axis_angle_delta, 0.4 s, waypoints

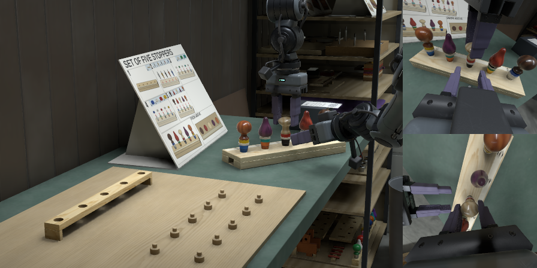R 446 -99 99, -1 0 -100, 92 -38 -1, 38. L 400 -59 64, 70 -62 -36, -67 -75 0, 43. Base. Camera 370 1478 439, 18 -96 -23, -98 -18 -1

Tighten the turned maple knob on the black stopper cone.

right position: 0.0 0.0 -0.2; rotation: 0.00 -0.01 -1.00 47.1; gripper: 2.8
left position: 0.1 0.1 0.0; rotation: -0.26 0.18 -0.95 0.2
base: 0.0 0.1 0.0
